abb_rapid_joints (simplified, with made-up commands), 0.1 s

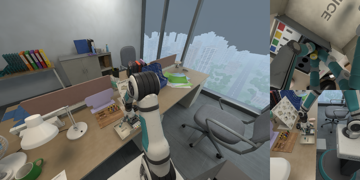R joints 11 25 120 -3 39 4, 482 -89 801, -7 -2 -100, 97 -22 -6, 11, tips 0 -13 147, 102 -33 138, 7 10 147, -9 11 147, -101 -33 138. Torso joints 589. Base. Camera 16 141 1550, 68 -42 -60, -52 -85 0
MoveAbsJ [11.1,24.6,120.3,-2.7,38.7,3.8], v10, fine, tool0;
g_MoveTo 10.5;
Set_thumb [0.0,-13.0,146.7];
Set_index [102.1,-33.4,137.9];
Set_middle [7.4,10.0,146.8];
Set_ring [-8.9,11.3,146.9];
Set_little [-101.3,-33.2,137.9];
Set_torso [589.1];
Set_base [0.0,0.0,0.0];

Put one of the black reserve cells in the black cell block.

g_MoveTo 12.7;
Set_thumb [0.0,-15.0,147.0];
Set_index [102.0,-33.5,137.9];
Set_middle [8.5,11.0,146.8];
Set_ring [-9.9,12.1,146.9];
Set_little [-102.2,-33.4,137.9];
Set_base [-0.1,-0.1,0.0];
